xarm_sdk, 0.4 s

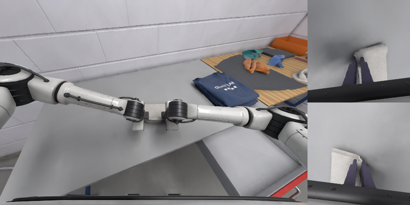R 476 -79 819, 45 0 -89, -89 -1 -45, 13. L 473 68 821, 44 0 -90, 90 0 44, 12. Base. Head 0 48. Camera 147 0 1327, 67 0 -74, 0 -100 0
right.set_servo_cartesian([476.4, -78.8, 819.4, -153.3, 0.1, -89.6])
right.set_gripper_position(89)
left.set_servo_cartesian([473.0, 67.6, 820.8, 153.8, 0.1, 90.1])
left.set_gripper_position(78)
base.move(0.0, 0.0, 0.0)
head.move(0.0, 48.0)

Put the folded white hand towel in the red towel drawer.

right.set_servo_cartesian([480.9, -79.8, 825.9, -154.3, 0.1, -89.6])
right.set_gripper_position(57)
left.set_servo_cartesian([477.4, 68.6, 826.8, 154.5, 0.0, 90.1])
left.set_gripper_position(47)
